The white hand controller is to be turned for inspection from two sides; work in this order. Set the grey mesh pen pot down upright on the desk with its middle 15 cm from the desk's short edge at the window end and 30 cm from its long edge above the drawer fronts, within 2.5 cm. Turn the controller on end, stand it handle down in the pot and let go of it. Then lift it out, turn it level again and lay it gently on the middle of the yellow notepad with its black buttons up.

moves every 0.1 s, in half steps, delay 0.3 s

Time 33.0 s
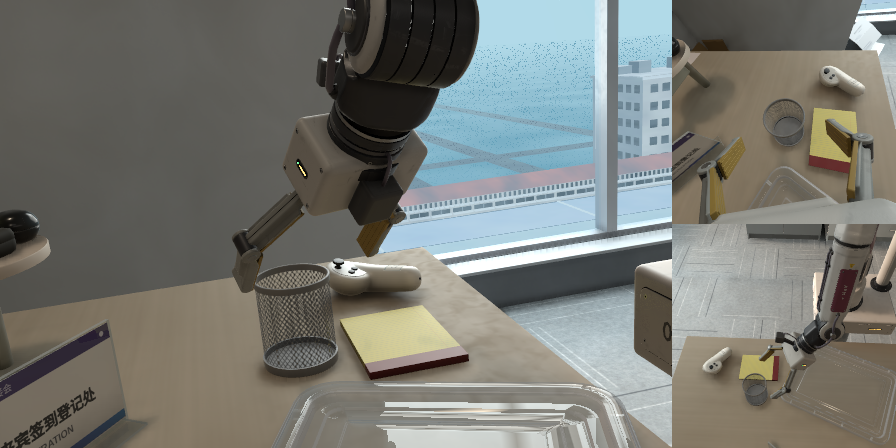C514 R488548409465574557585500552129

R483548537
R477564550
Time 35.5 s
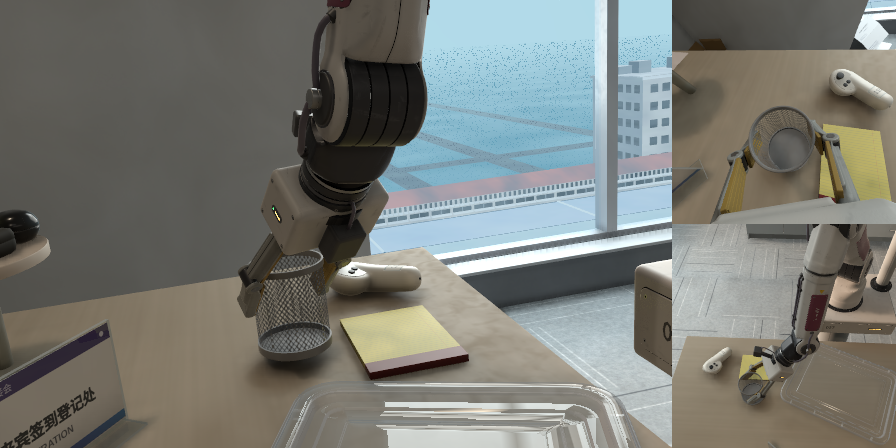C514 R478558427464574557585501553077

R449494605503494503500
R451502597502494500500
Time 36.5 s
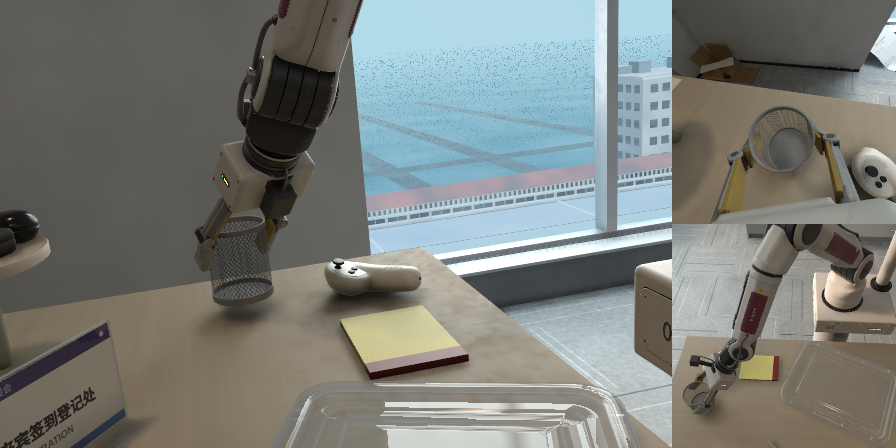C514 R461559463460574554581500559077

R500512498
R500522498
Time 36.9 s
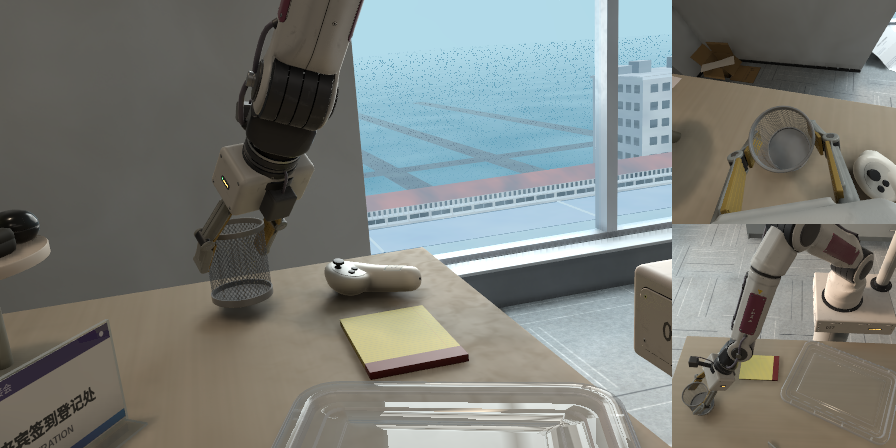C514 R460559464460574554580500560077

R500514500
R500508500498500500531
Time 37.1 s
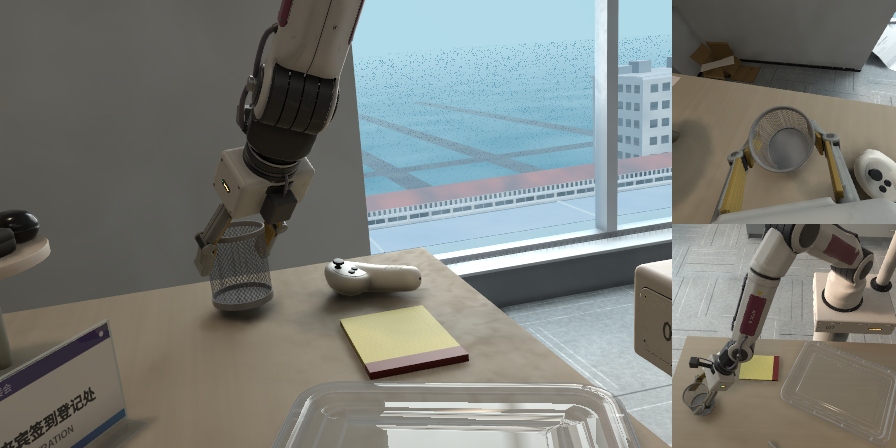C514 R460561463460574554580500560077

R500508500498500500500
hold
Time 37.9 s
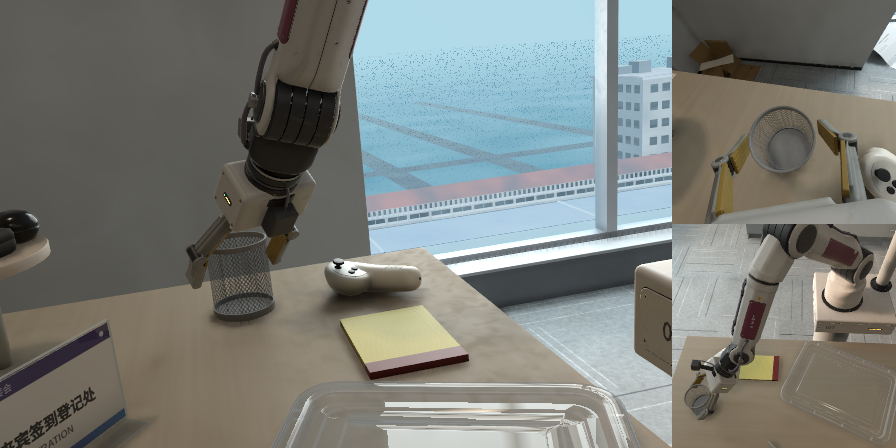C514 R460564463460574554580500560108

R524444469
R537418458496496499500
R551418459490490498500
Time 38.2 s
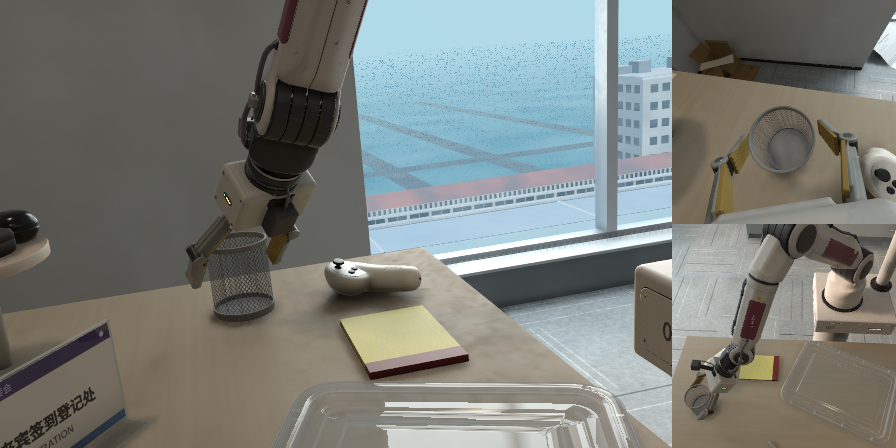C514 R460564463460574554580500560108

R567438479483482492500
R584466502476478488490
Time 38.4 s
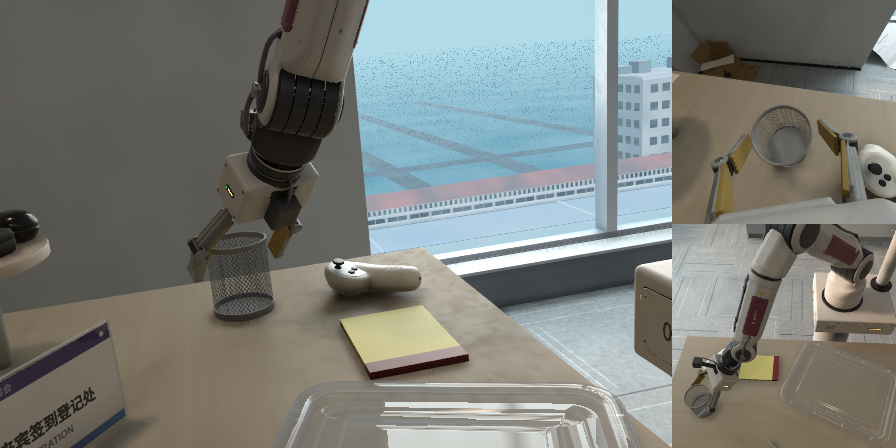C514 R462559461459574554580500560108

R593494525471476483500
R597510534468476480500
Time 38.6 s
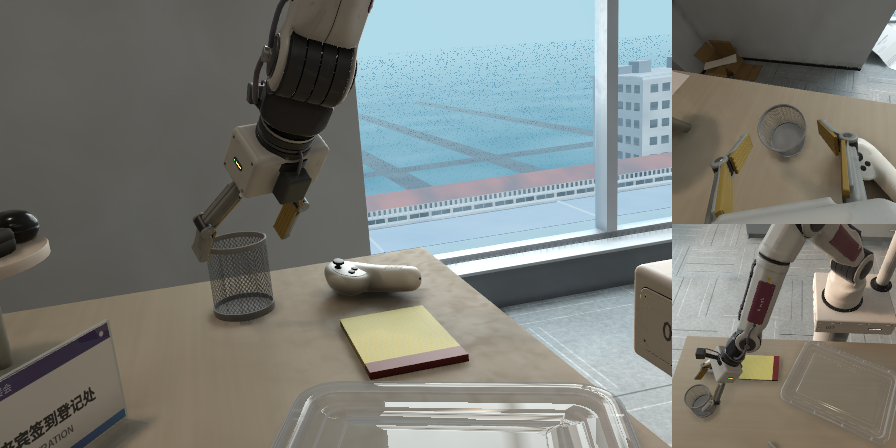C514 R466552457459575551579501562108

R593524542468476480500
R588534544470476480500
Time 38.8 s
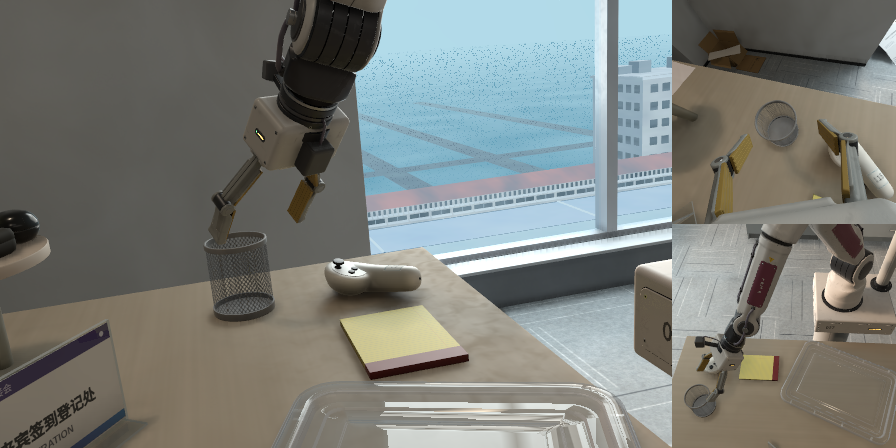C514 R475547457458581541573503568108

R574540543474476481500
R561540538478478480500
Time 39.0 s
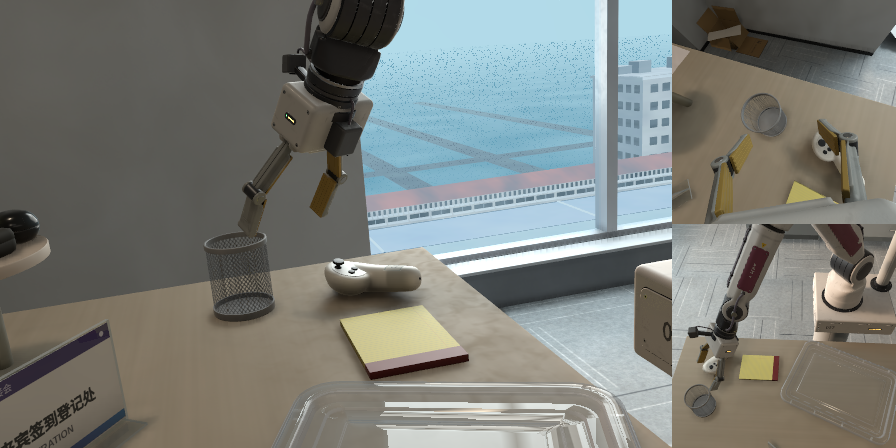C514 R481548460460586532569505572108

R541540527482480483500
R524536518487484486500
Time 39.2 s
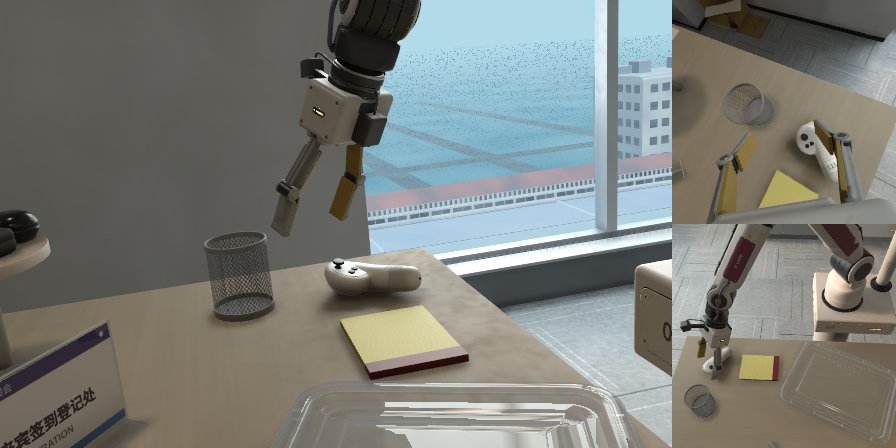C514 R491551465465592518563509578098

R510524509492490492500
hold
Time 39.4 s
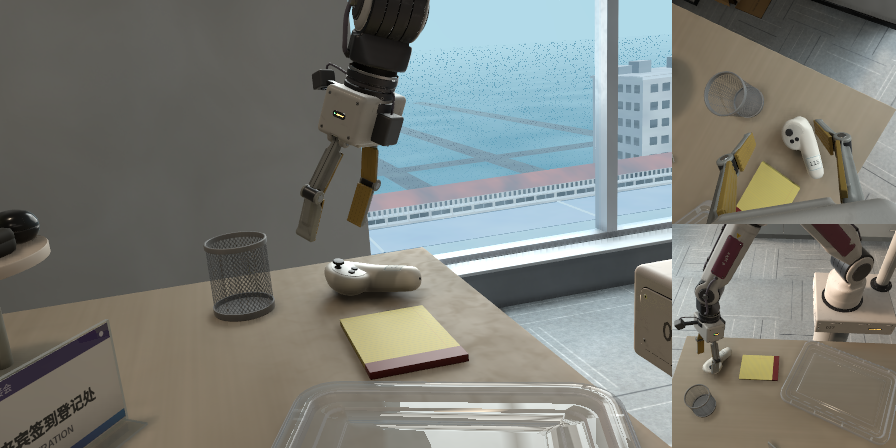C514 R495554468468594511559510580098

R500502502
hold
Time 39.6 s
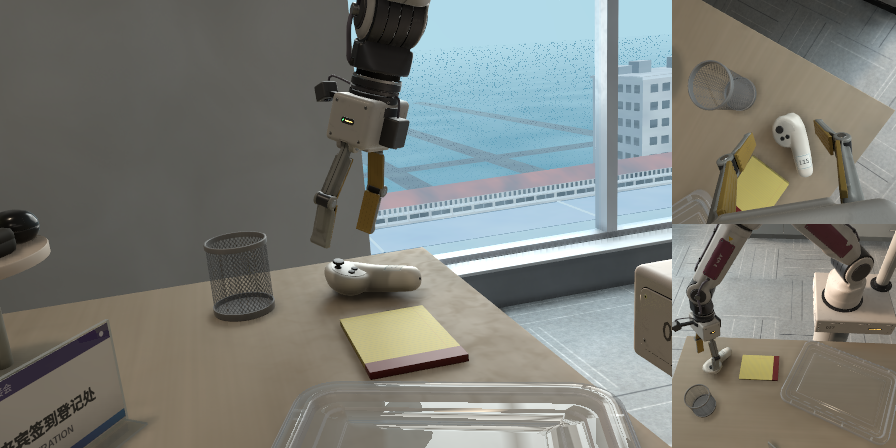C514 R498558469472596505554512583098

hold
R494520500500498500500
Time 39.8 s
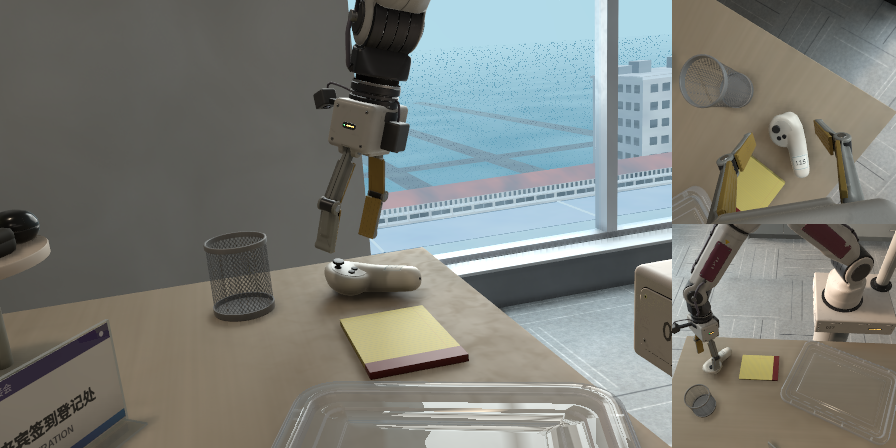C514 R498559470473596503553512584098

R487542501
R483556502
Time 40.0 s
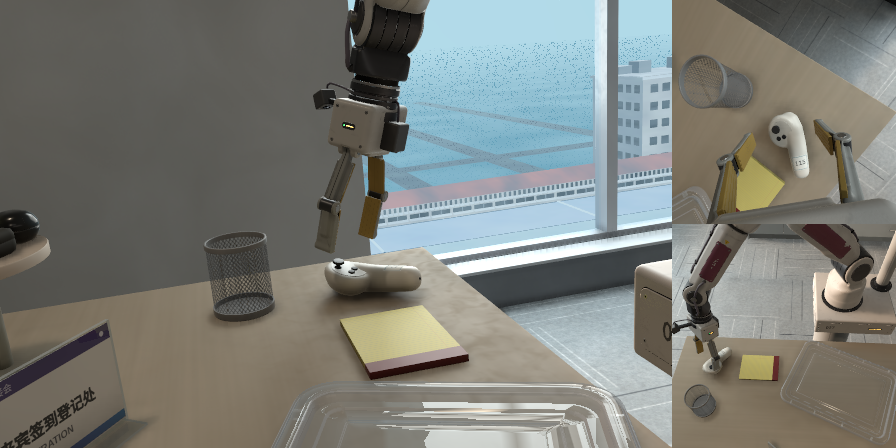C514 R498559470473596503553512584098

R485552502
R489542503
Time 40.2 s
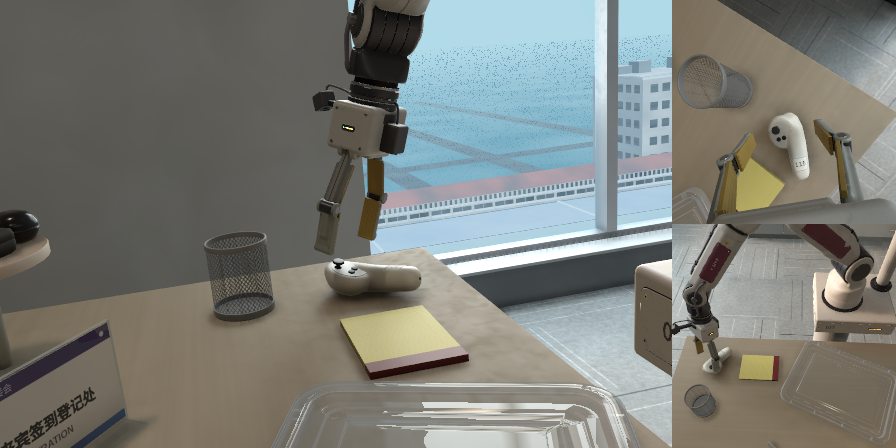C514 R497562470473596503552512584098

R491532502500500500460
R494522500500500500460
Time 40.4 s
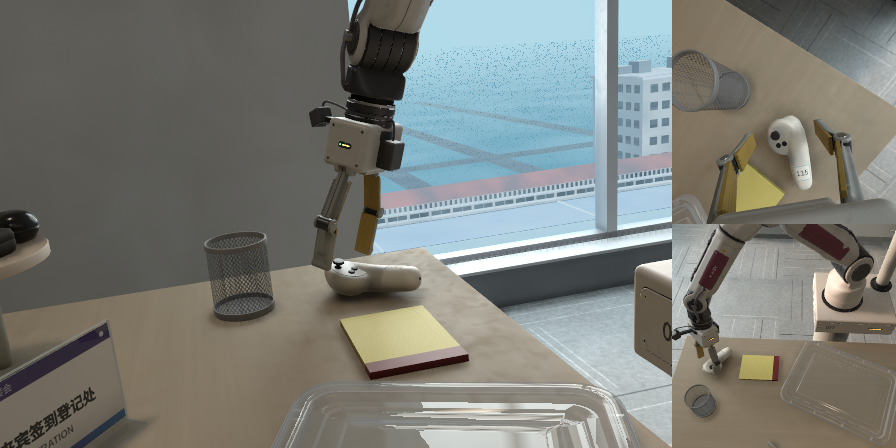C514 R496566470473596503552512584098

R496512501500500500460
hold
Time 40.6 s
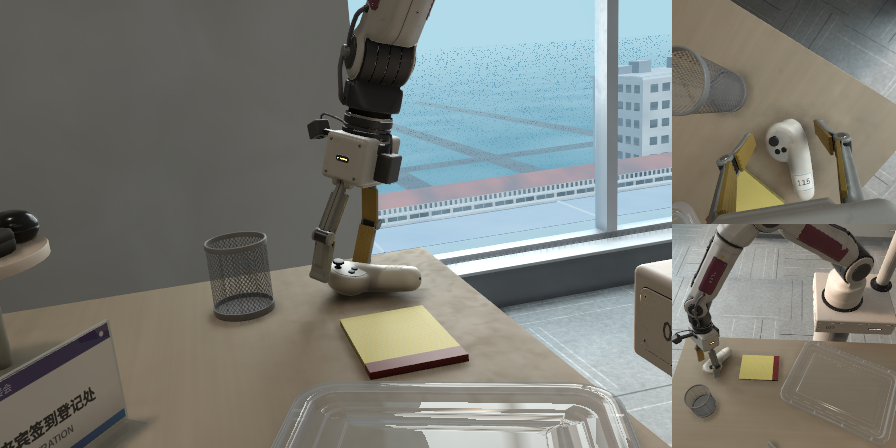C514 R495570471474596503552512584098

R500500500500500500475
hold
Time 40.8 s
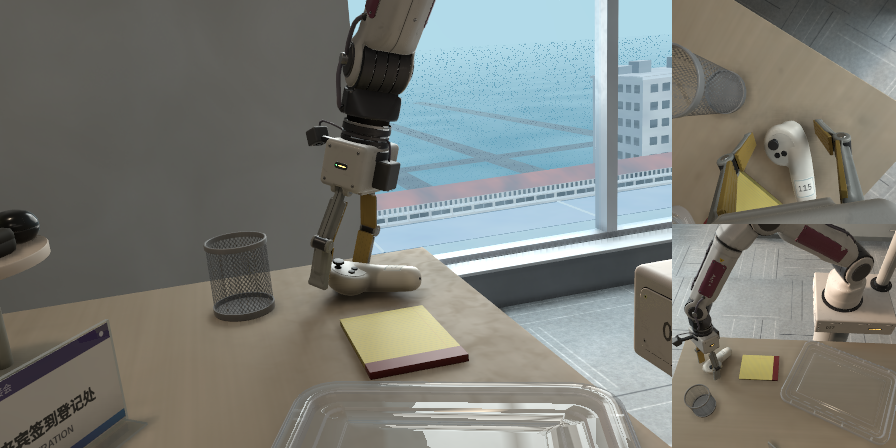C514 R494572471474596502552512584091

hold
hold
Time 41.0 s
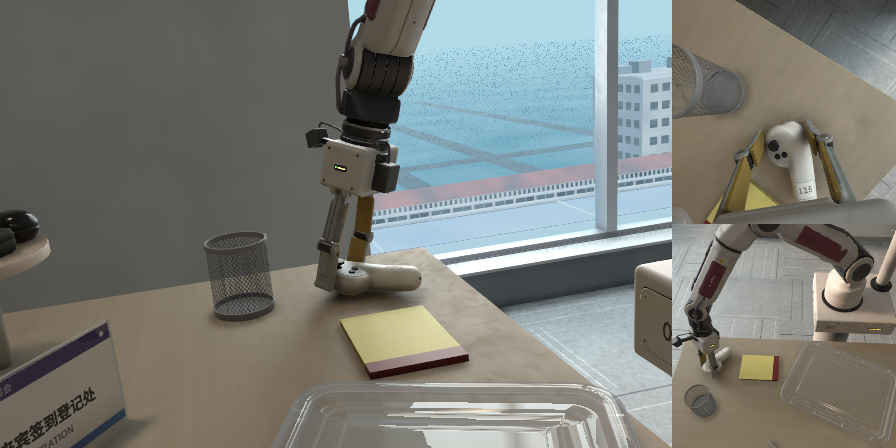C514 R494572471474596502552512584064

hold
R498474500501498504500
R494446499500494508500
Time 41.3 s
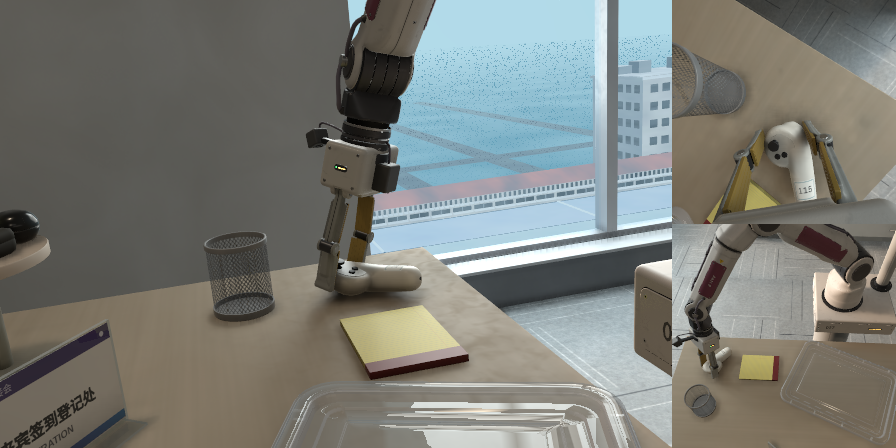C514 R494572471474596503552512584064

R485414494496488517500
R474398489493480527500
R460390486490472541500
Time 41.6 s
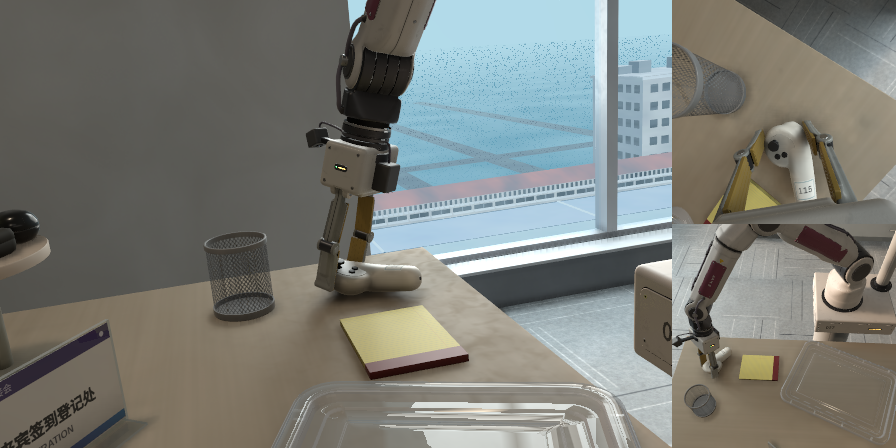C514 R494571471473596503552512584064

R449390483489468551500
R441400481491466560500
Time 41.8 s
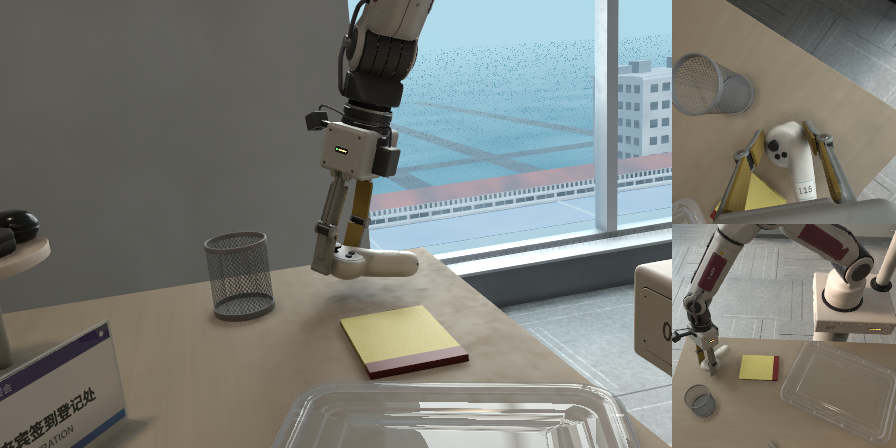C514 R493562470467594500547516586064

R437408480496466565500
R436418482502470568500
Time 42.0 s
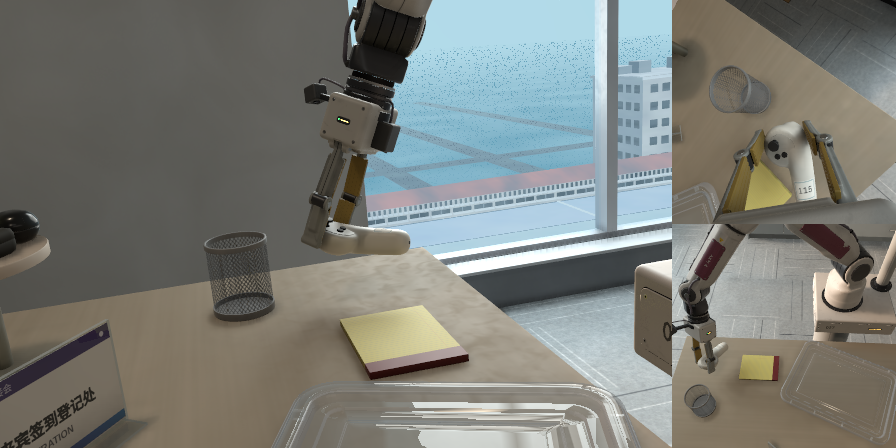C514 R489552468456589494537524590064

R440426483505474569500
R440436483509480570500
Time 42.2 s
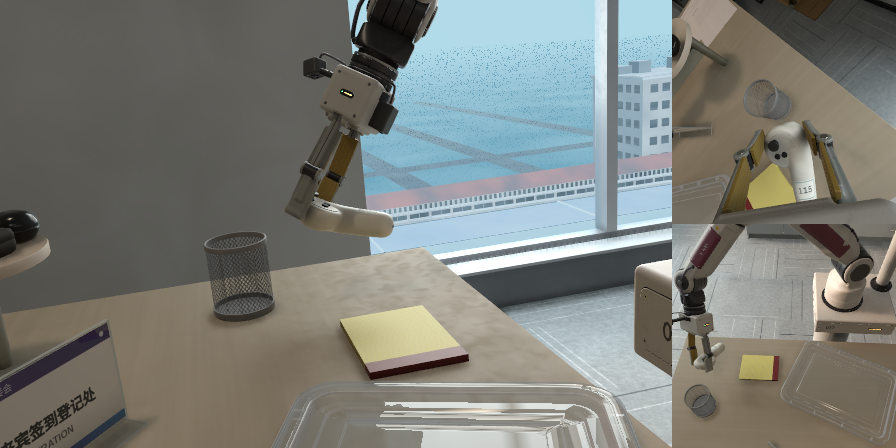C514 R484543466441580486522532592064

R444444484513484571500
R444450484517492572500
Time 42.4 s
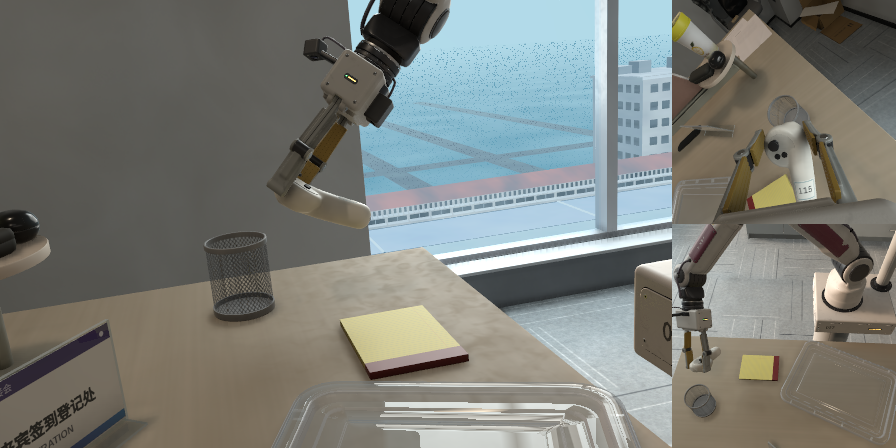C514 R479537465431570482510535593064

R448456487520500571500
R451466488523506565500
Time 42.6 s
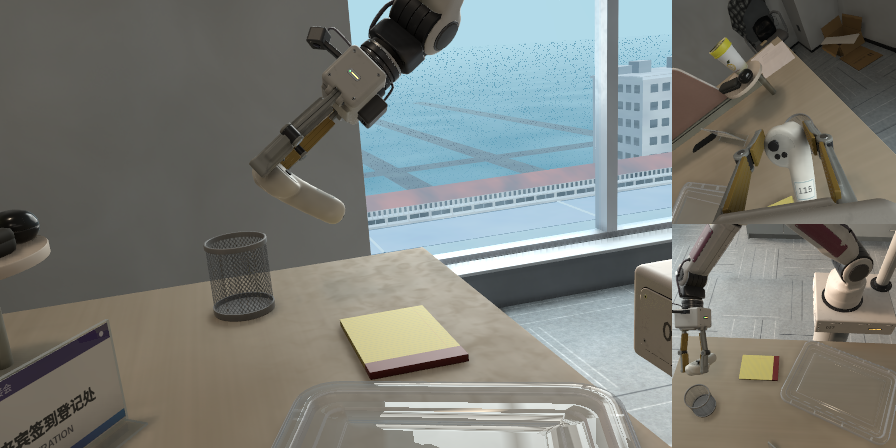C514 R474531463419554478496533594064

R459478490525512558500
R468494494525516547500
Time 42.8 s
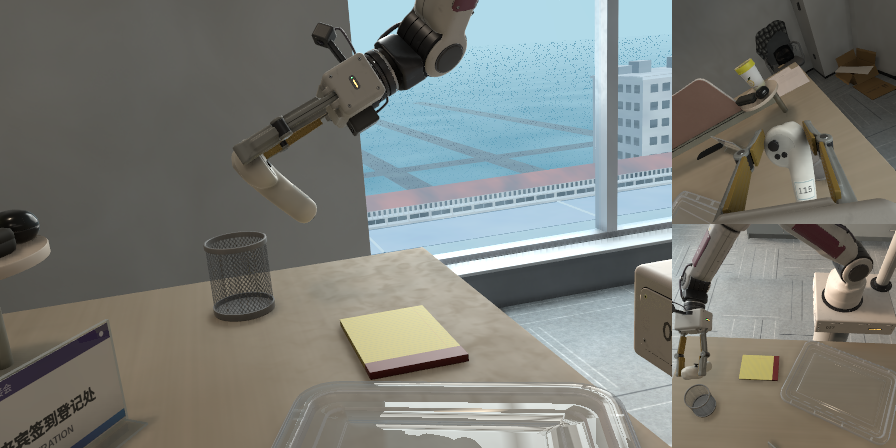C514 R468525462408531477485525596064

R480506497522518536500
R488510499514514520500
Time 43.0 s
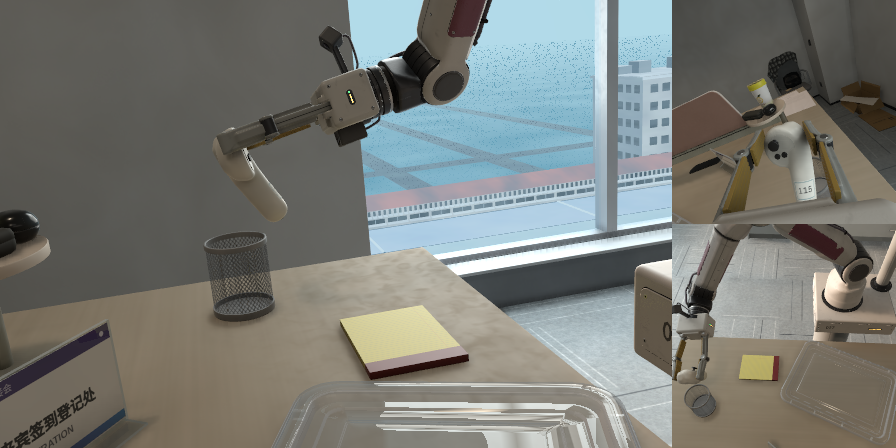C514 R463522460403514481483515597064

R496504499
hold
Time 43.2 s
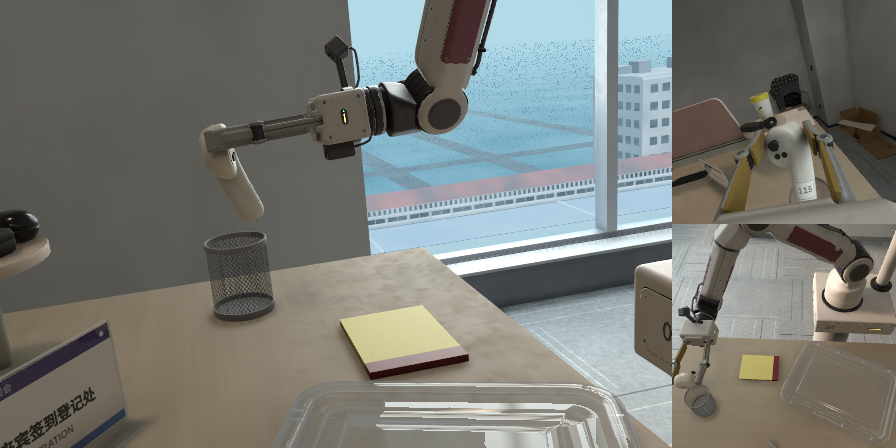C514 R461522460401501487487505599064

hold
R500500500
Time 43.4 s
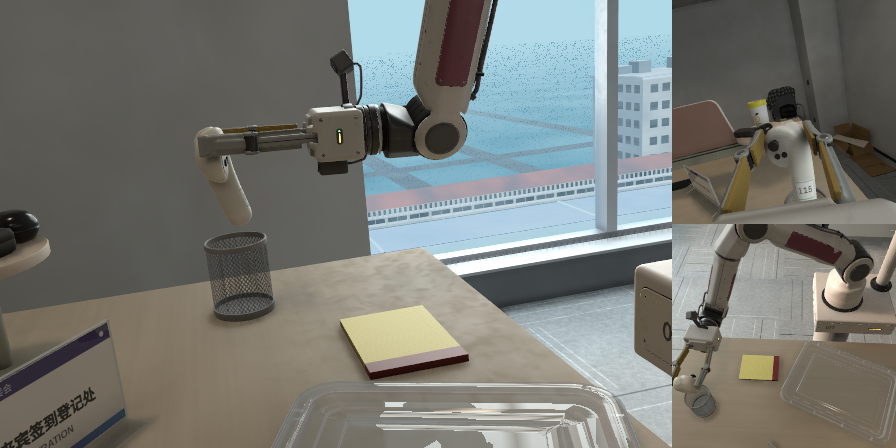C514 R460523460401495491490501600064

R500506500
R502536500501498502500
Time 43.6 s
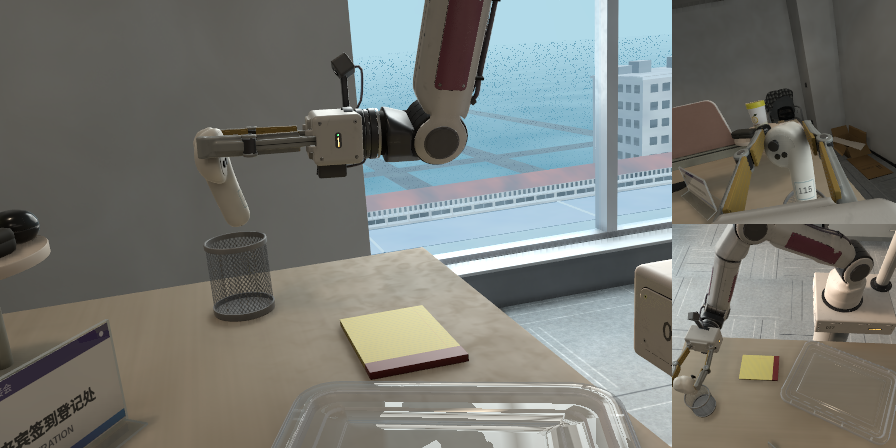C514 R460523460400495492492500600064

R502568500
R505596505
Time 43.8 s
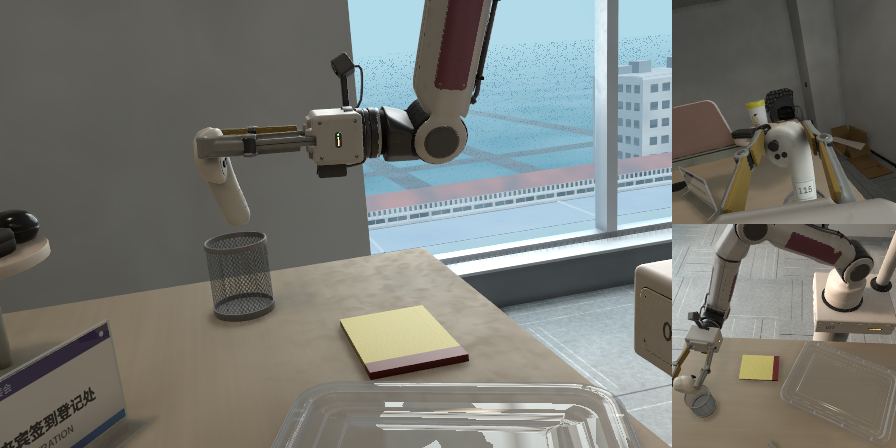C514 R460523460400495491491500600064

R506600508
R508592508
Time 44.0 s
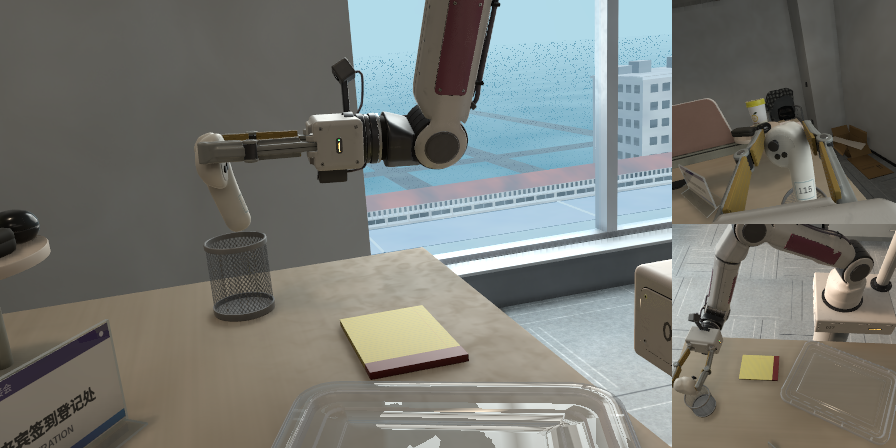C514 R460526460401495491491500600064

R507578506
R505558505
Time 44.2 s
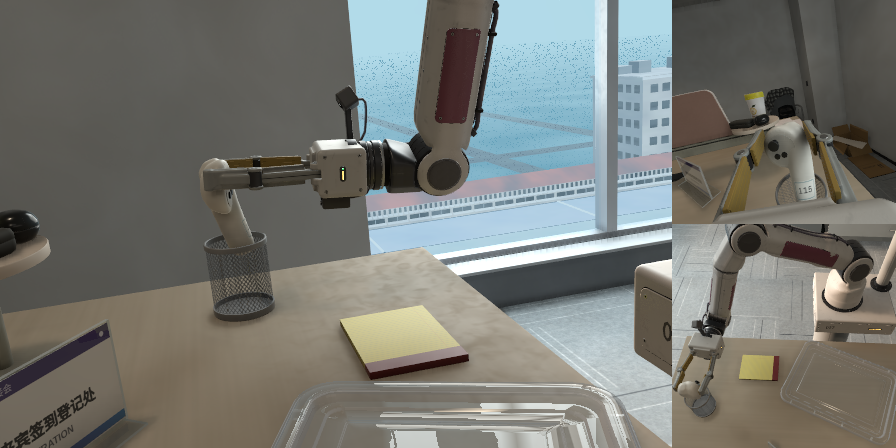C514 R460537461401494490490500600064

R503542503
R501524502
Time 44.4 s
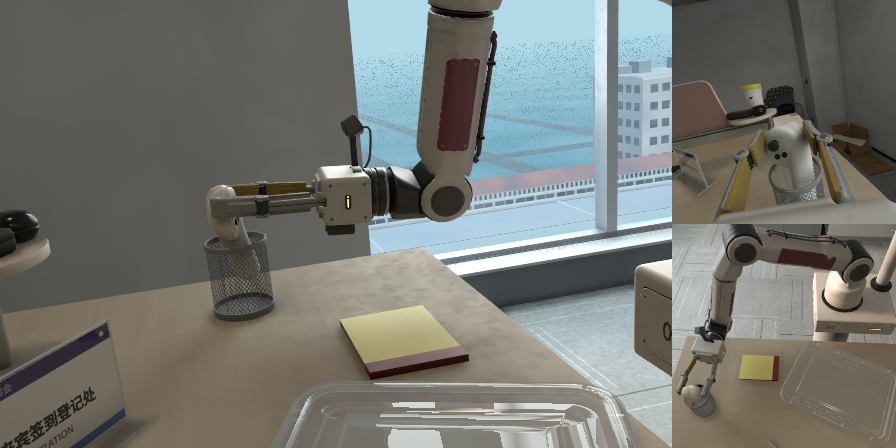C514 R461543461401494490490500600064

hold
R500502500
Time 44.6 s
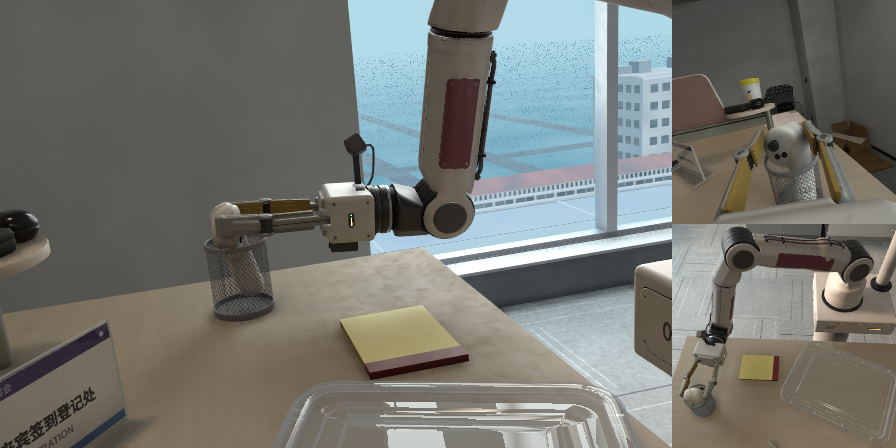C514 R461549462401494490490500600064

hold
hold
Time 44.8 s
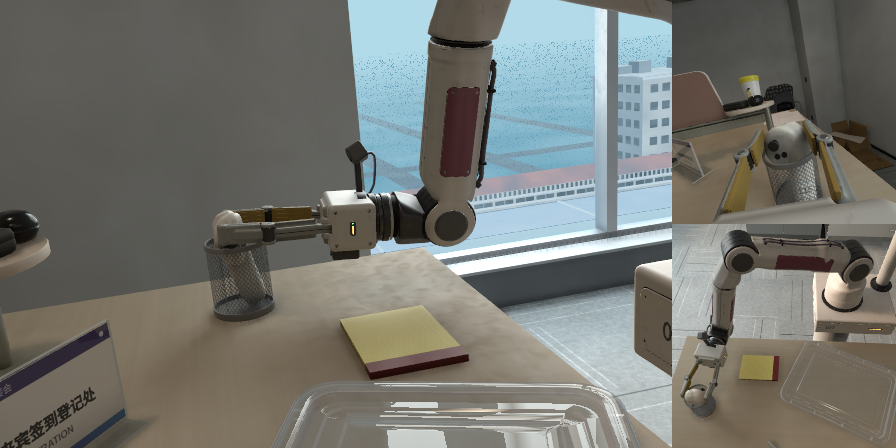C514 R462550462401494490490500600064

R500500500
hold
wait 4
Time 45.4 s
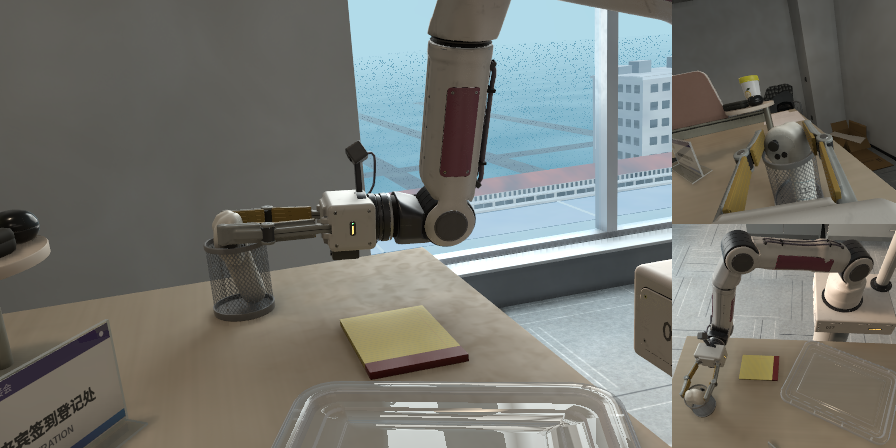C514 R461550462401494491491500600064

hold
hold
R500500500500500500534
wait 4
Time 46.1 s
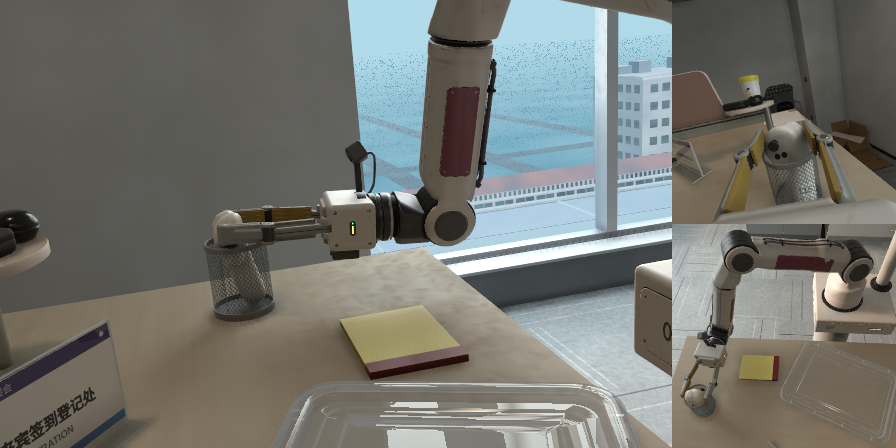C514 R461550462401494491491500600065

hold
R502498500499498496500
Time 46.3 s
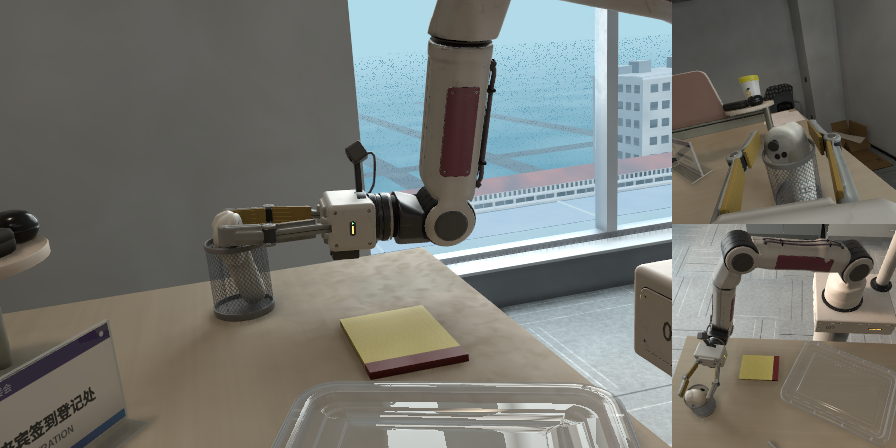C514 R461550462401494491491500600098

R506488500495494480500
R513476499491488461500
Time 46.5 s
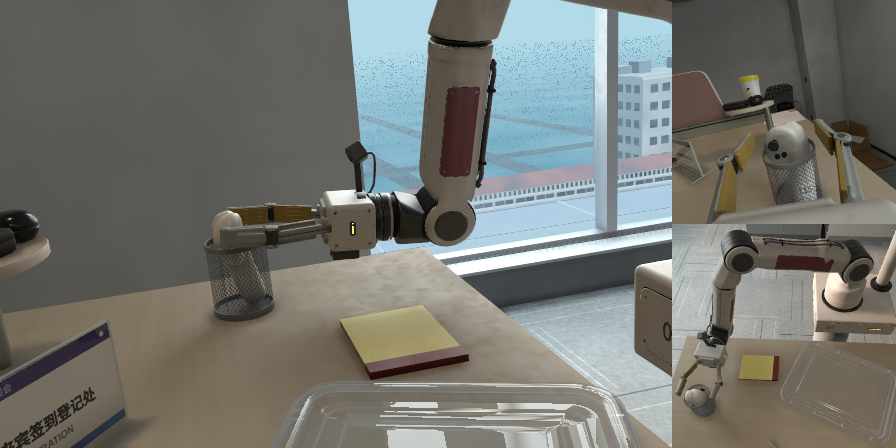C514 R461550462401494491491500600098

R517468496491486444500
R521468497494490435500
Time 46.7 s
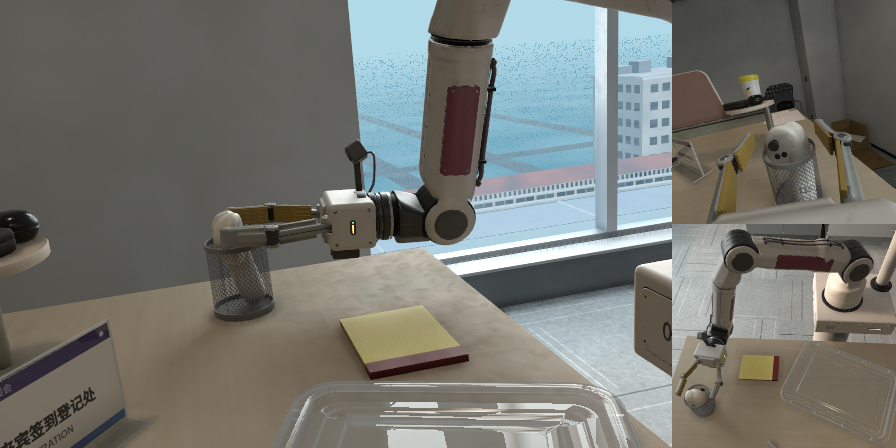C514 R462550462401498489489501599098

R523470499501496430500
R522474501507502430500
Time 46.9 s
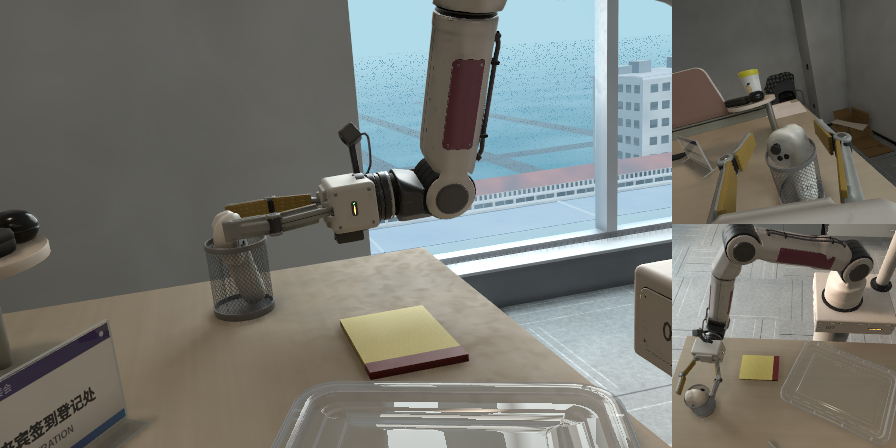C514 R463547461402513485485506599098

R520476503514506434500
R518480502517512440500
